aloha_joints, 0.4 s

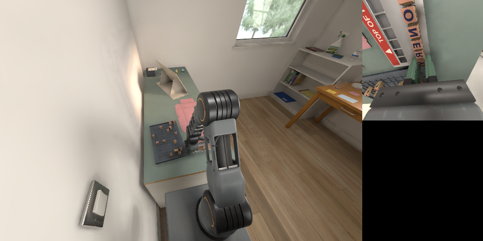R joints 0 33 125 0 22 89, 421 -2 37, 0 0 -100, -100 -1 0, 14. Torso joints 517. Base. Head -11 46. Camera 19 150 746, 68 -14 -72, -20 -98 0
[0.004, 0.576, 2.181, -0.004, 0.382, 1.560, 0.15, 0.517, 0.000, 0.000, 0.000, -0.201, 0.800]

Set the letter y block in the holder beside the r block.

[0.003, 0.574, 2.185, -0.004, 0.381, 1.561, 0.31, 0.517, 0.000, 0.000, 0.000, -0.202, 0.798]
